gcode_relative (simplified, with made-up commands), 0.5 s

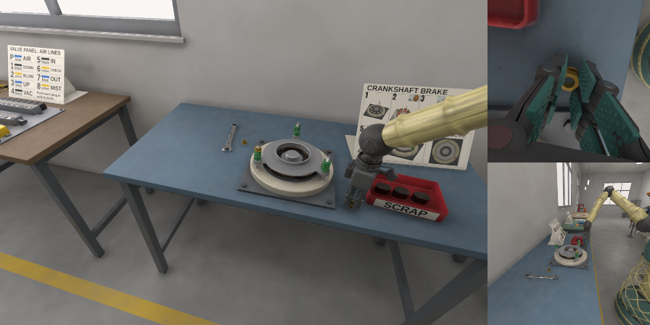R 540 -504 34, 0 -1 -100, -68 73 0, 15. Base. Camera 133 -25 608, 75 -22 -62, -28 -96 0

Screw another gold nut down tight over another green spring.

G91 G1 X0.0 Y0.6 Z57.9 A0.3 B0.2 C33.1 S0.1
